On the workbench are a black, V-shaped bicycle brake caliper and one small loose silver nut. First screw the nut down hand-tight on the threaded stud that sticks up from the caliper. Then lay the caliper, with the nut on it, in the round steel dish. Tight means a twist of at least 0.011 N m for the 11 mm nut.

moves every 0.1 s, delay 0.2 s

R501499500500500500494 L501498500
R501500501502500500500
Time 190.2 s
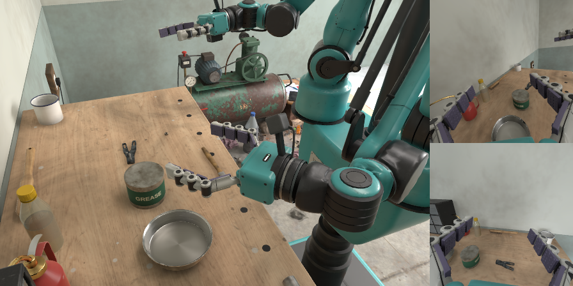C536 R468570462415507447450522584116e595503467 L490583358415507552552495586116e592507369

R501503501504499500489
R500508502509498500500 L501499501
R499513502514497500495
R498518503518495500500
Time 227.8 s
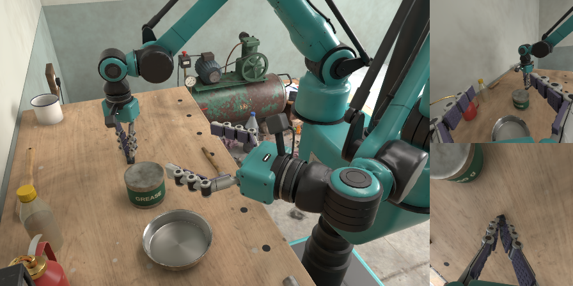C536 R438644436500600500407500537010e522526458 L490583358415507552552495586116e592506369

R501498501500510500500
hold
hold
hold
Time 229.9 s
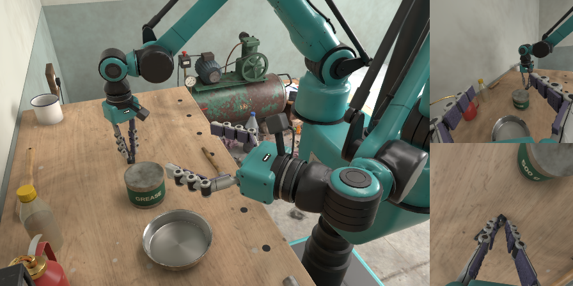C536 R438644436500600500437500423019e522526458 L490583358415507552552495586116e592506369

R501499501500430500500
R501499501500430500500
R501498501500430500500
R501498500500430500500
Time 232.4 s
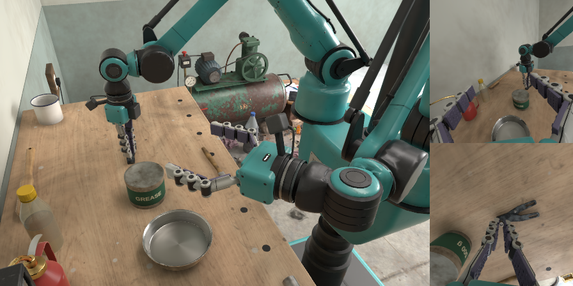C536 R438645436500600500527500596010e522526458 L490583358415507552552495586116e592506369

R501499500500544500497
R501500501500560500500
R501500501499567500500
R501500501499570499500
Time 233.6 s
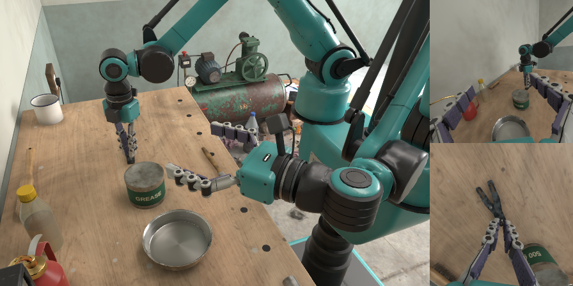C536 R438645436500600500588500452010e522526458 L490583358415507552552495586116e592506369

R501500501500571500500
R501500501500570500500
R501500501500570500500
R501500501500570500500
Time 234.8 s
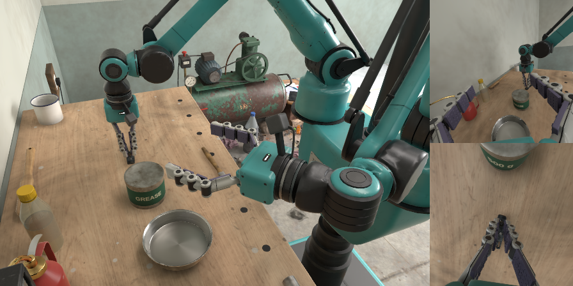C536 R438645436500600500403500478010e522526458 L490583358415507552552495586116e592506369

R501499501500567500500
R501499501500548500500
R501499501499526500500
hold
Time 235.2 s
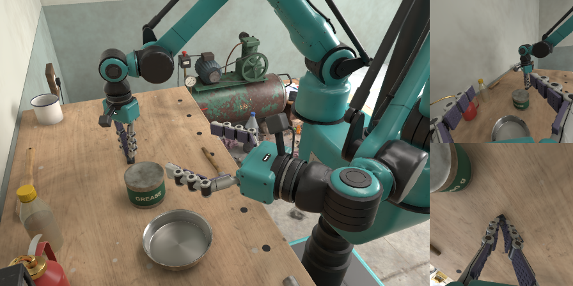C536 R438645436500600500416500554010e522526458 L490583358415507552552495586116e592506369

hold
hold
hold
R501499500500500500509
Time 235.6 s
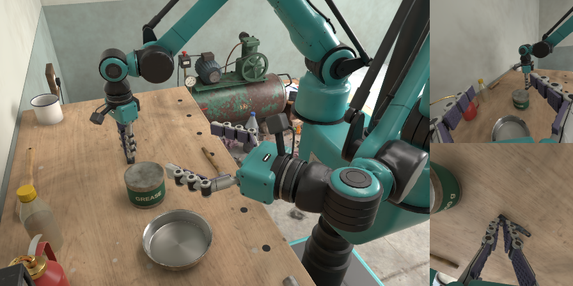C536 R438645436500600499430500572010e522526458 L490583358415507552552495586116e592506369

hold
hold
hold
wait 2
R501498501500488500500
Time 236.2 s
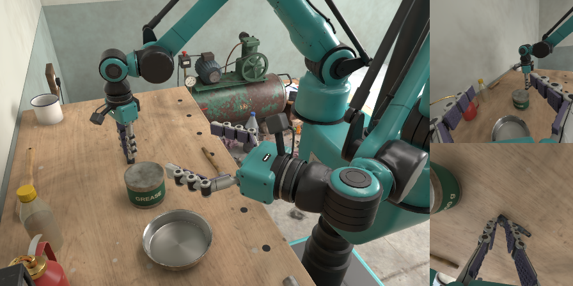C536 R438645436500600499430500572019e522526458 L490583358415507552552495586116e592506369

R501498501500467500500
R501498501500447500500
R501498500500435501500
R501498500500431501500
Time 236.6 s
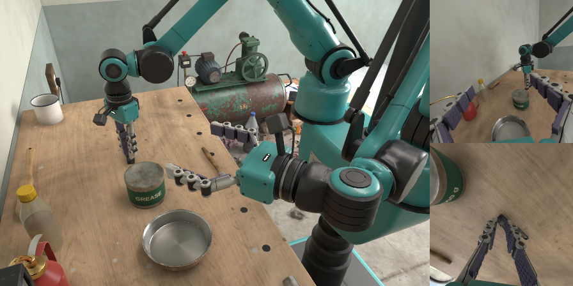C536 R438645436500600499417500556019e522526458 L490583358415507552552495586116e592506369

R501498500500430501500
R501499500501430500500
R500499501501430500500
R500499500500430500500
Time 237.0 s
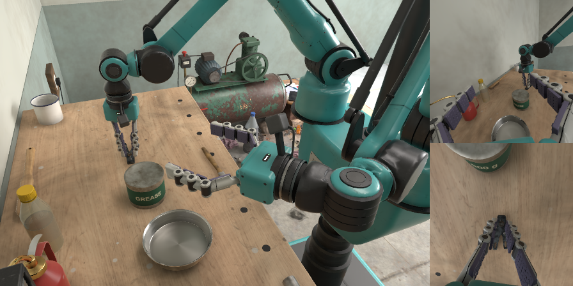C536 R438645436500600499402500482019e522526458 L490583358415507552552495586116e592506369

R501498501500430500500
R501498501500430500500
R501498501500430500500
R501499500500430500500
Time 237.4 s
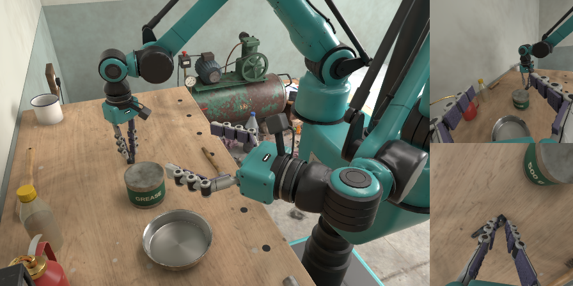C536 R438645436500600500445500416019e522526458 L490583358415507552552495586116e592506369

R501499500500430500500
R501499500500430501500
R501498500500430501500
R501498500500430500500
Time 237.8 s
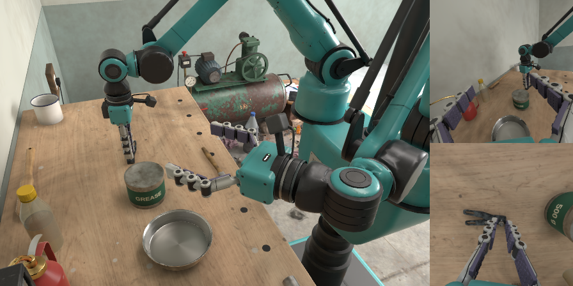C536 R438645436500600500522500402019e522526458 L490583358415507552552495586116e592506369

R501498500500430500500
R501498501500429500500
R501498501500429500500
R501498501500430500500
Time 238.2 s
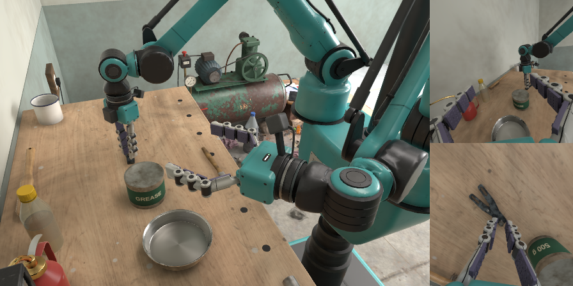C536 R438645436500600500586500448019e522526458 L490583358415507552552495586116e592506369

R501499500500430501500
R500499500500430501500
R501499500500430501500
R501498500500430500500
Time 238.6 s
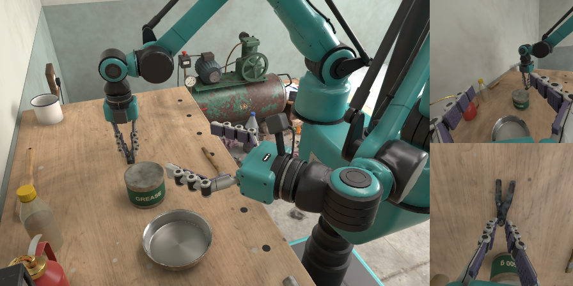C536 R438645436500600500597500526019e522526458 L490583358415507552552495586116e592506369

R501498501500430500500
R501498501500442500500
R501498501500463500500
hold
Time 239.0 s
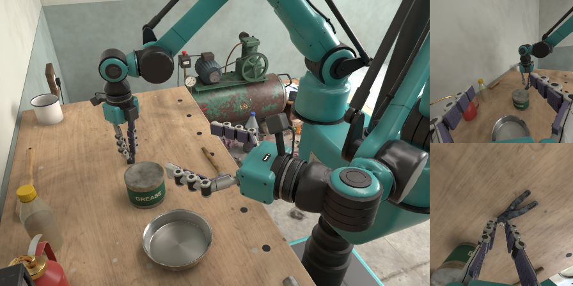C536 R438645436500600500549500587019e522526458 L490583358415507552552495586116e592506369

hold
R501499500
hold
R501499500500500500489
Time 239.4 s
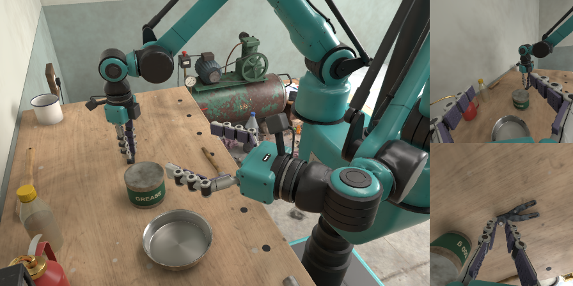C536 R438645436500600500527500596019e522526458 L490583358415507552552495586116e592506369

hold
hold
hold
hold
hold
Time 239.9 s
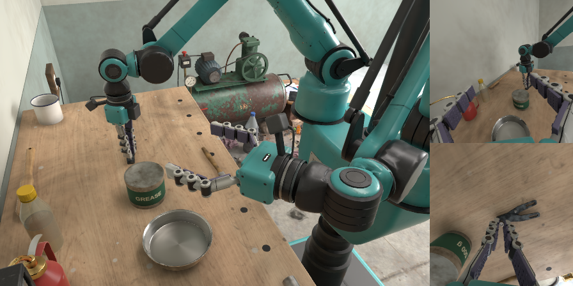C536 R438645436500600500527500596010e522526458 L490583358415507552552495586116e592506369

R500498501500504500497
R500499501500522500500
R500499501500544500500
R501500500500560500500
R501500500500567500500
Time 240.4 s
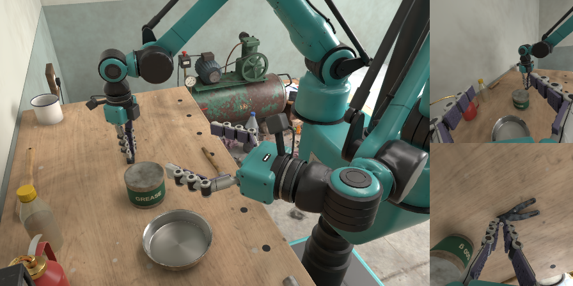C536 R438645436500600500539500592010e522526458 L490583358415507552552495586116e592506369

R501500500500569500500
R501500500500570500500
R501500501500570500500
R501500501500571500500
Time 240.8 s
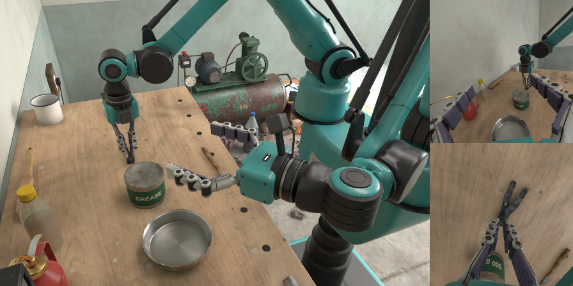C536 R438645436500600500592500540010e522526458 L490583358415507552552495586116e592506369

R501500501500571500500
R502500501500570500500
R502500501500570500500
R502500500500570500500
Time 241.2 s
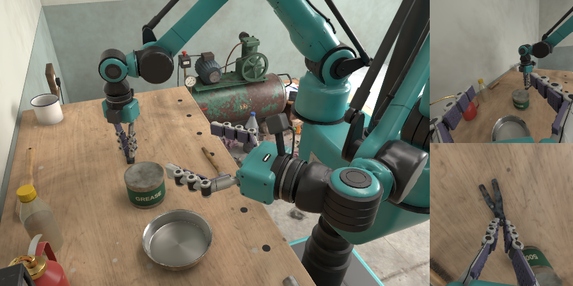C536 R437645436500600500592500461010e522526458 L490583358415507552552495586116e592506369

R501500500500570500500
R501500500500570499500
R501500500499570499500
R501500500499570500500
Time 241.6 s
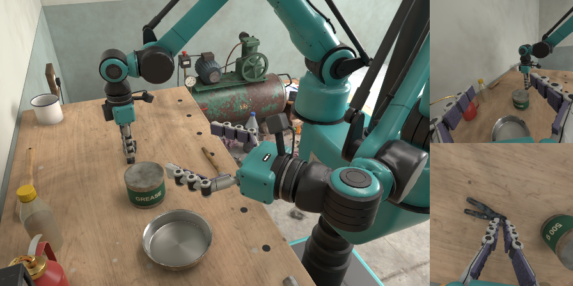C536 R438645436499600500536500407010e522526458 L490583358415507552552495586116e592506369

R501500500500570500500
R501500500500570500500
R501500500500570500500
R501500500500570500500
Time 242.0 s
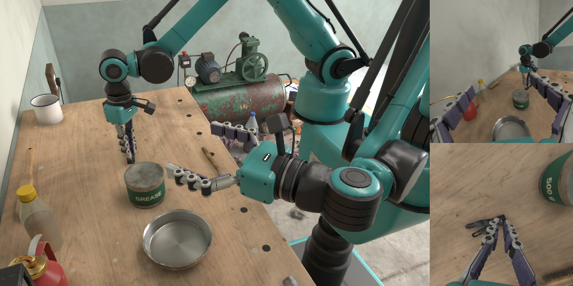C536 R438645437500600500458500409010e522526458 L490583358415507552552495586116e592506369

R501500500499571500500
R501500500499571500500
R501500500499570500500
R501500499500570500500
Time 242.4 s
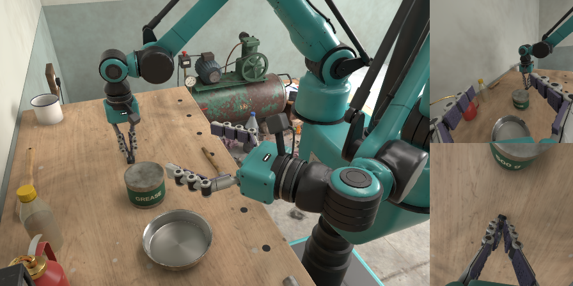C536 R438645437500600500405500468010e522526458 L490583358415507552552495586116e592506369

R501499499500570500500
R501499499500567500500
R501499500499548500500
hold
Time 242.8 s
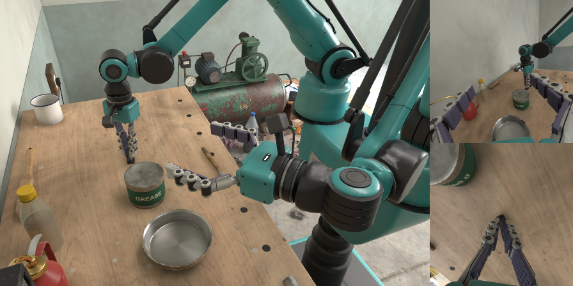C536 R438645436500600500411500546010e522526457 L490583358415507552552495586116e592506369

hold
hold
R501499500500501500500
hold
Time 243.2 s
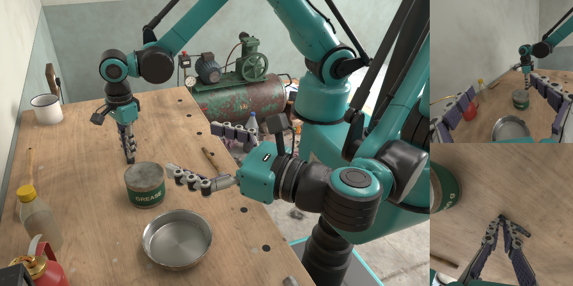C536 R438645436500600500430500572010e522526458 L490583358415507552552495586116e592506369

hold
hold
R501499500500500500509
hold
hold
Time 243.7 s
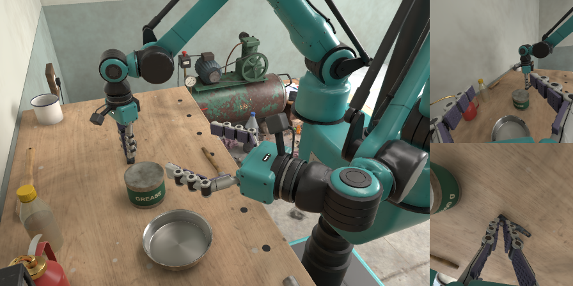C536 R438645436500600500431500572010e522526458 L490583358415507552552495586116e592506369

hold
R501498501500488500500
R501498501500466500500
R500498501500446500500
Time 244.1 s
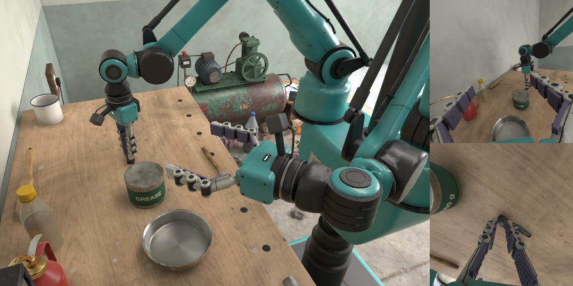C536 R438645436500600500431500572019e522526457 L490583358415507552552495586116e592506369

R500498501500435500500
R501498500500431500500
R501498500500430500500
R501499500500430500500
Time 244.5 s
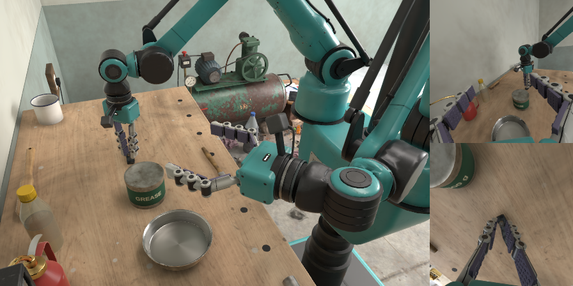C536 R438645436500600500405500531019e522526458 L490583358415507552552495586116e592506369

R501499500500430501500
R501499501500430500500
R501498501500430500500
R501498501500430500500
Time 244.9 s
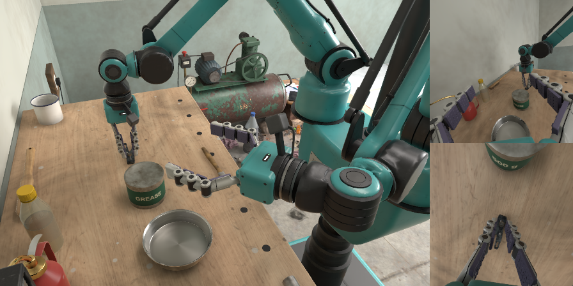C536 R438645436500600500412500453019e522526458 L490583358415507552552495586116e592506369

R501498500500430500500
R501498500500430500500
R501498500500430500500
R501499500500430500500
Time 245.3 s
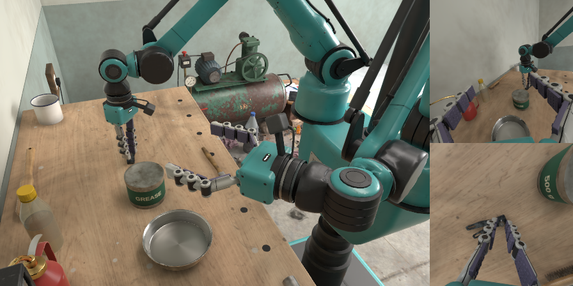C536 R438645436500600500472500404019e522526458 L490583358415507552552495586116e592506369

R501499500500430500500
R501499500500430501500
R501498501500430501500
R501498501500429500500
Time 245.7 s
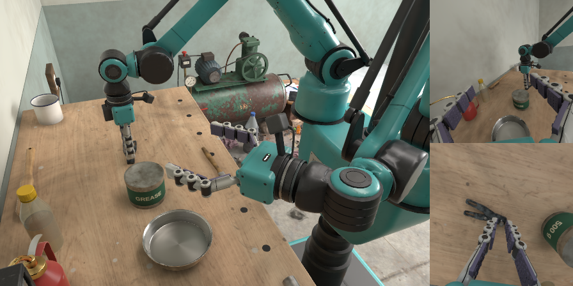C536 R438645436500600500550500413019e522526457 L490583358415507552552495586116e592506369

R501498501500429500500
R500498500500430500500
R500499500500430500500
R501499500500430500500
